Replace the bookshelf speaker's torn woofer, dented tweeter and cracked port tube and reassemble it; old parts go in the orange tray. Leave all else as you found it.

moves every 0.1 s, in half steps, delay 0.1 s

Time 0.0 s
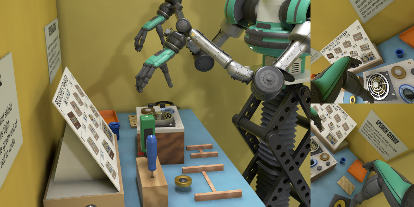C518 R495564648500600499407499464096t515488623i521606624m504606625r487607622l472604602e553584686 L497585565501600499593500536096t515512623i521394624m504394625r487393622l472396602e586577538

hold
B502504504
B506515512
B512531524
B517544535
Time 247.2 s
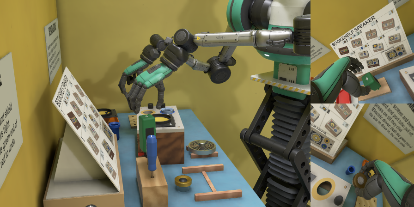C518 R474603613501600498400501497044t515517624i524576626m506576625r490543556l478542551e565590652 L492586512495600508596503528056t515489624i521418625m504418625r487417622l472416609e595531477

R436516586501508501500
R433516586501508501500
R434518584501508501500
R434520584500508503500
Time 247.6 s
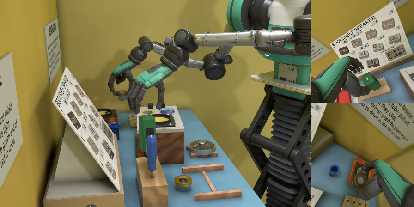C518 R460606631500600498400500502044t515517624i524576626m506576625r490543556l478542551e561587655 L492586512495600508596503528056t515489624i521418625m504418625r487417622l472416609e595531477

R436522586500508503500
R437530584501508501500
R439536580501508501500
R446546570501506501500
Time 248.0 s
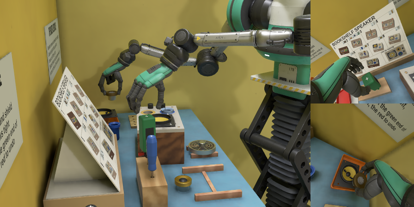C518 R447612649500600498400500508044t515517624i524576626m506576625r490543556l478542551e554582657 L492586512495600508596503528056t515489624i521418625m504418625r487417622l472416609e595531477

R453550560501504501500
R464556549503504503500
R473558535503504503500
R484566521
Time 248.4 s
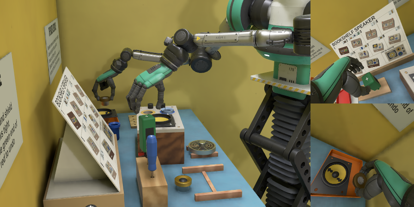C518 R438624661499600498401499511044t515517624i524576626m506576625r490543556l478542551e546578655 L492586512495600508596503528056t515489624i521418625m504418625r487417622l472416609e595531477

R490566513
R496564504
R500554500
R501538499
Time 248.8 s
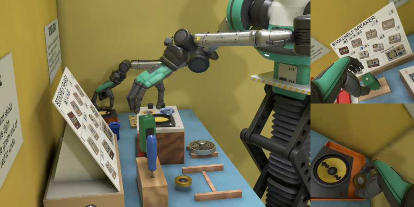C518 R436636663499600499401499512044t515517624i524576626m506576625r490543556l478542551e544577653 L492586512495600508596503528056t515489624i521418625m504418625r487417622l472416609e595531477

R501524499
hold
R501502499
hold
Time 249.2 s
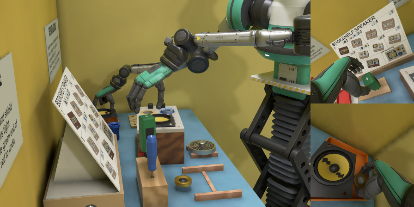C518 R436640663498600499401498512044t515517624i524576626m506576625r490543556l478542551e543578651 L492586512495600508596503528056t515489624i521418625m504418625r487417622l472416609e595531477

R500502500
hold
Rt502516497i499493499m500492498 L501498499
Rt500505500i499497500m500497500 L510496487500502500500
R500500500t500499500i500501500m500501500 L521494473
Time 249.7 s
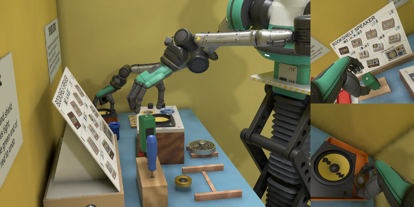C518 R436640663498600499401498512044t515516624i524576626m506576626r490543556l478542551e543578651 L492586512495600508596503528056t515489624i521418625m504418625r487417622l472416609e595531477

Rt500499500i500501500m500501500 L540500452497504500500
R500496500t500499500i500502500m500502500 L556510437496508499500e557496455
R500482500t500498500i500502500m500502500 L567520426496508496500e568498452
R501464499t500495500i500506500m500506500r500499501l500499501 L570524420496508496500e574500455
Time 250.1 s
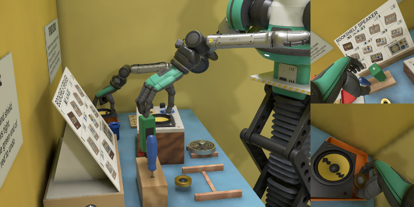C518 R436640663498600499401499512049t515514625i524578626m506578626r490543556l478542551e543578651 L501587501496600506597503524056t515489624i521418625m504418625r487417622l472416609e603531470

R506444489500496500500t500492500i500508500m500508500r500500503 L570528420496508496500e578504460
R514430475500492500500t500494500r500499504l501498505 L571528418494510497500e578506465
R524432454500486500500t500497500r500499503l501499504 L571530421494510497500e578508471
R534444435499480499500r500497504l501498504 L570530420494508497500e575504477
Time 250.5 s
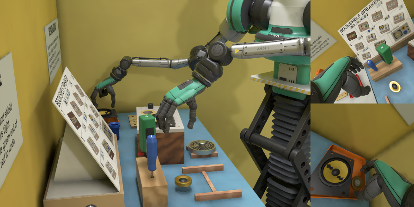C518 R438628660498600499400498508063t515507625i524586626m506586626r490542559l478540554e546578654 L515593484498600503598501518056t515489624i521418625m504418625r487417622l472416609e618531462

R543456418499474499500r500498504l500500504 L567530423497508497500e567502482
R547460411499470499500 L560526430497508497500
R550466406499468499500r500500502l501500502 L547520448497506497500
R552468404499466499500r500500502l501500501 L531512466
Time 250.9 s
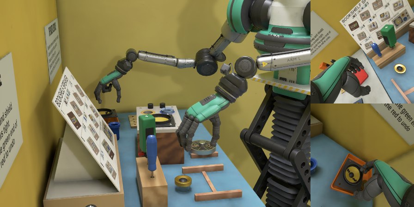C518 R447619643498600499401498490064t515507625i524586626m506586626r490540564l478539559e553582656 L528599469500600501599500512056t515489624i521418625m504418625r487417622l472416609e633532457

R550470403499466499500r500500502 L514506483499502499500
R550472403499468499500 L506502492
R550472403499468499500
R553474403499468499500
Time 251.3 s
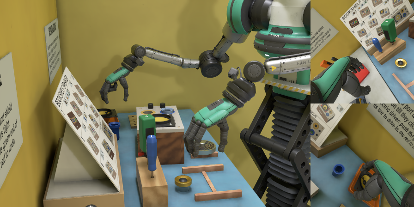C518 R458612621499600499406498465064t515507625i524586626m506586626r490540566l479539559e558585656 L531600466501600500599499511056t515489624i521418625m504418625r487417622l472416609e637532457

R552472404499468499500
R552472404499468499500
R549470404500466500500
R550470403500466500500
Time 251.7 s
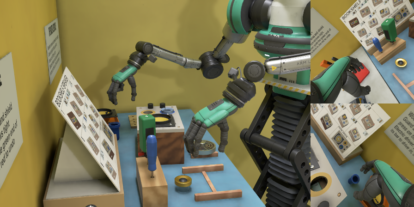C518 R467607603499600498415498447064t515507625i524586626m506586626r490540566l479539559e558585655 L531600466501600500599499511056t515489624i521418625m504418625r487417622l472416609e637532457

R550470406499468499500
R552470404499468499500
R552470404497468500500
R552472404499468499500
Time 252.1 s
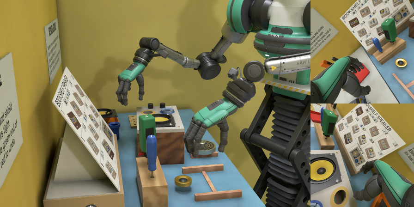C518 R478601583500600499430499429064t515507625i524586626m506586626r490540566l479539559e554585651 L531600466501600500599499511056t515489624i521418625m504418625r487417622l472416609e637532457

R552472404499468499500
R547472411500470500500
R530482442500482500500
hold
